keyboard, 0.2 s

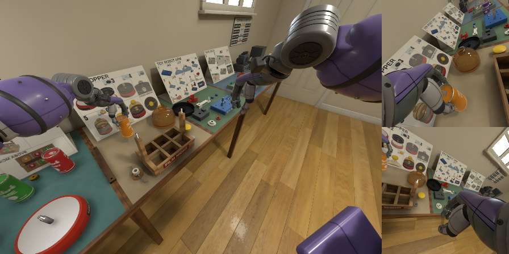R 159 221 358, 0 100 0, -22 0 97, 22, tips 15 28 125, 23 65 125, 6 65 125, -10 40 66. L -311 342 458, 0 100 0, -10 0 -99, 46, tips 15 -15 125, 24 -76 125, 6 -76 125, -10 -40 59. Base. Head -23 40. Camera 486, 0 65 76, 100 0 0

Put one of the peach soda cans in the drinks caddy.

L> x14
